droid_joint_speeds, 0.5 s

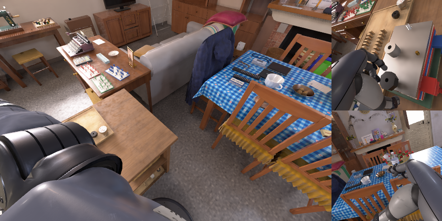R joints -10 46 64 126 82 -75 52, 407 -454 528, 61 63 -48, 78 -59 22, 96, tips 15 -12 123, 21 106 124, 4 106 125, -13 107 122, -28 104 102. L joints -36 81 -111 93 111 94 15, -140 546 130, 0 0 -100, -85 -52 0, 38, tips 15 -11 125, 15 -85 125, 6 -43 74, -10 -40 66, -21 -39 60. Torso joints 861. Base. Head 35 51. Camera 113 41 747, 52 36 -77, 57 -82 0

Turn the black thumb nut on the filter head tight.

[0.00, 0.00, 0.00, -0.01, 0.00, 0.00, -0.01, 0.00, 0.000, 0.000, 0.000, 0.000, 0.000, 0.000, 0.000, 0.000, 0.000, 0.000, 0.000, 0.000, 0.000, 0.000, 0.000, 0.00, 0.01, 0.00, 0.00, 0.00, 0.00, 0.00, 0.66, 0.000, -0.005, 0.000, -0.003, 0.010, 0.000, 0.000, 0.000, 0.000, 0.000, 0.000, 0.000, 0.000, 0.000, 0.000, 0.000, 0.000, 0.000, 0.000, 0.00, 0.00]
